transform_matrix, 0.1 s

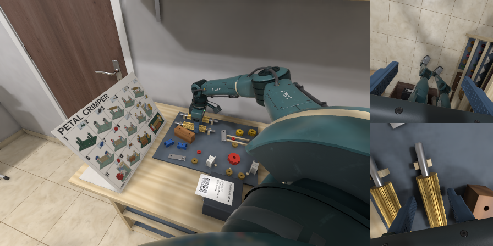R 498 -510 40, 0 0 -100, -50 86 0, 54. L 360 329 299, 0 0 -100, 49 -87 0, 110. Base. Head -42 41. Camera 92 -57 586, 56 -51 -66, -67 -74 0
right matrix: -0.865 -0.502 -0.001 0.498 -0.502 0.865 -0.005 -0.510 0.003 -0.003 -1.000 0.040; gripper: 0.054
left matrix: 0.873 0.488 0.003 0.360 0.488 -0.873 0.000 0.329 0.003 0.002 -1.000 0.299; gripper: 0.110
base: 0.000 0.000 0.000
head: -0.733 0.715

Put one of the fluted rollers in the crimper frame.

right matrix: -0.864 -0.503 -0.001 0.498 -0.503 0.864 -0.005 -0.510 0.003 -0.004 -1.000 0.033
left matrix: 0.873 0.488 0.003 0.360 0.488 -0.873 0.000 0.329 0.003 0.002 -1.000 0.298
